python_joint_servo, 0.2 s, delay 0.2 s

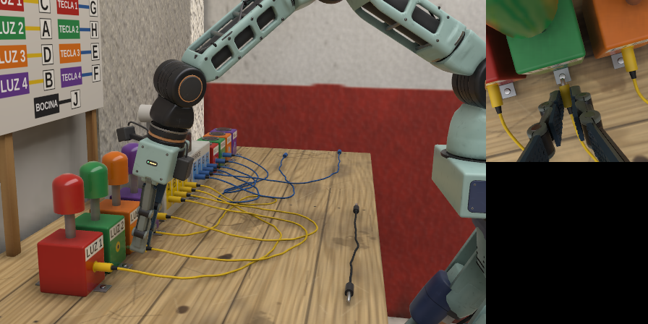R joints -13 53 19 77 -33 42 49, 644 243 856, 25 -1 -97, -6 -100 0, 12. Torso joints 350. Base. Camera 348 1149 1205, 13 -97 -22, -99 -14 1
arm.servo_j([-0.227, 0.928, 0.324, 1.352, -0.569, 0.728, 0.861])
arm.gripper.move(0.012)
torso.move(0.350)
base.move(0.000, 0.000, 0.000)

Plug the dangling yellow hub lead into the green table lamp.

arm.servo_j([-0.229, 0.939, 0.327, 1.326, -0.566, 0.742, 0.853])
arm.gripper.move(0.000)
